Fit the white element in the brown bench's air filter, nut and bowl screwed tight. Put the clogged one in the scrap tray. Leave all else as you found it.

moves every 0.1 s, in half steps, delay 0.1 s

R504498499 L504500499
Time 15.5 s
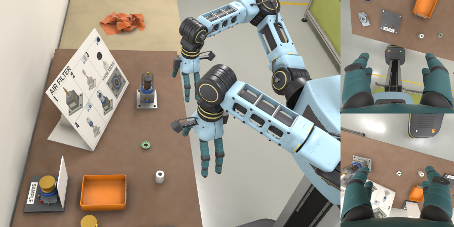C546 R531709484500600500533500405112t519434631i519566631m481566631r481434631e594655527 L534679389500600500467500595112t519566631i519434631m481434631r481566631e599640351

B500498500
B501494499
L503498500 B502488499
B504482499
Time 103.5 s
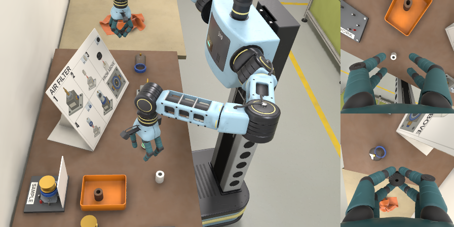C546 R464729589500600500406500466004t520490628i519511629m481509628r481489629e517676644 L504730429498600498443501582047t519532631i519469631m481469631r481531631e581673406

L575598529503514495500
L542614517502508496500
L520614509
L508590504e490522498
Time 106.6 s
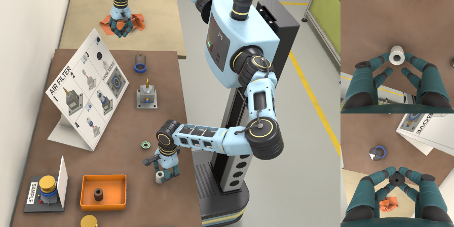C546 R464729589500600500406500466004t520490628i519511629m481509628r481489629e517676644 L517772434500600500450500586024t519520631i519480631m481487629r481513629e580684406

L501494502t500481492i500530485m500521489r500479489
L501484502t500480492i500530486m500514493r500486493
L503462500t500481493m500513494r500488494
L503434500t500482493i500529487m500512494
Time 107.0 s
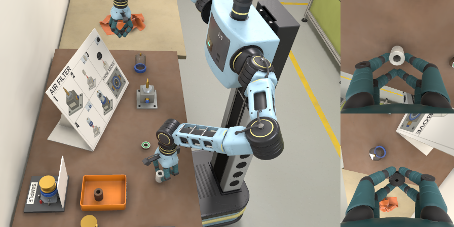C546 R464729589500600500406500466004t520490628i519511629m481509628r481489629e517676644 L517770434500600500450500586023t519519630i519480631m481494626r481505626e581684406

L502404499i500528487r500489494
L501376502t500483494i500527488m500510495r500490495
L501358504t500484495i500526489r500491496
L500346510m500509496
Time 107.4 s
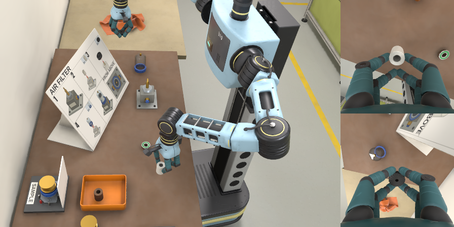C546 R464729589500600500406500466004t520490628i519511629m481509628r481489629e517676644 L517752434499600500450500586023t519519630i519480631m481494626r481506626e587682405

L498356535t500485495i500525490m500508496r500492496
L493376570i500523491m500507497r500493497
L486412610t500487496i500521492m500505498r500495498
L482448636i500520492m500504498r500496498e401446514
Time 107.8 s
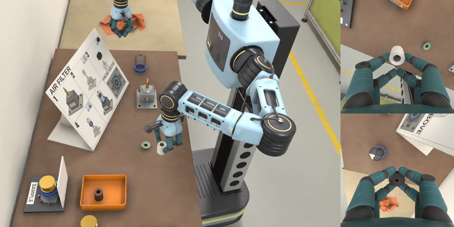C546 R464729589500600500406500466004t520490628i519511629m481509628r481489629e517676644 L516732443499600499450500586023t519519631i519480631m481494627r481506627e583677406

L479474651502500499500t500488496i500519493r500497498e382444527
L479490660m500503499r500497499e371448539
L478496663t500489497i500518494m500502499r500498499e364450555
L480500664i500517494e363458569
